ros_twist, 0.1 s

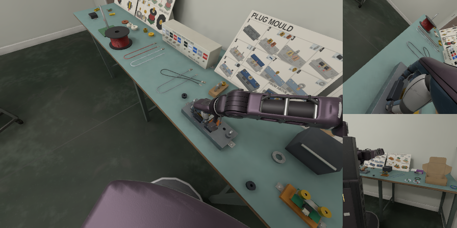R 420 39 42, 1 0 -100, 46 89 1, 28, tips 12 12 105, 12 67 105, 5 38 53, -9 35 48, -18 35 43. Base. Camera 116 26 499, 51 22 -83, 40 -92 0

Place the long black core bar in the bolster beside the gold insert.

twist: {linear: {x: 0.000, y: 0.000, z: 0.000}, angular: {x: 0.00, y: 0.00, z: 0.00}}
gripper: {position: 0.035}
thumb: {thumb_x: 0.000, thumb_y: 0.000, thumb_z: 0.000}
index: {index_x: 0.000, index_y: 0.000, index_z: 0.000}
middle: {middle_x: 0.000, middle_y: -0.007, middle_z: 0.022}
ring: {ring_x: 0.000, ring_y: -0.005, ring_z: 0.011}
little: {little_x: 0.000, little_y: -0.005, little_z: 0.016}
cmd_vel: {linear: {x: 0.000, y: 0.000}, angular: {z: 0.00}}
